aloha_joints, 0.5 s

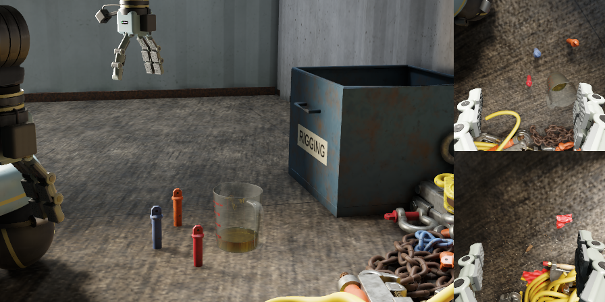R joints 52 0 57 0 -88 0, 628 -241 331, 0 0 -100, 0 100 0, 104. L joints -28 82 131 49 -59 49, 284 398 420, 0 0 -100, 0 100 0, 104. Torso joints 87. Camera 1223 -689 614, -52 82 -25, 84 54 0
[-0.497, 1.438, 2.287, 0.855, -1.029, 0.862, 1.00, 0.901, 0.000, 0.995, 0.000, -1.532, 0.000, 1.00, 0.087]

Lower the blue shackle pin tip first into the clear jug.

[-0.549, 1.535, 2.287, 0.844, -0.945, 0.939, 1.00, 0.902, 0.002, 1.044, 0.004, -1.558, -0.001, 1.00, 0.065]
